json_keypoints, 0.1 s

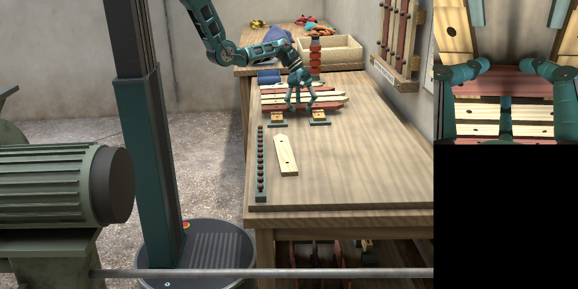R 459 186 822, 1 1 -100, -88 47 0, 57, tips 0 -34 151, 26 15 151, -40 23 153. Base. Camera 347 -1400 1401, -13 90 -42, 99 11 -9
{"arm": {"points": [457.6, 184.4, 942.5, 492.9, 168.1, 822.6, 424.7, 204.2, 822.4], "thumb": [0.0, -34.0, 151.1], "index": [26.2, 15.1, 151.5], "middle": [-40.2, 23.2, 152.6]}, "base": [0.0, 0.0, 0.000]}

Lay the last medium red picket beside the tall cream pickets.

{"arm": {"points": [457.7, 184.9, 942.7, 500.1, 164.9, 822.8, 417.7, 208.6, 822.7], "thumb": [0.0, -46.0, 152.1], "index": [40.2, 23.1, 152.5], "middle": [-39.3, 23.2, 152.6]}, "base": [0.0, 0.0, 0.001]}
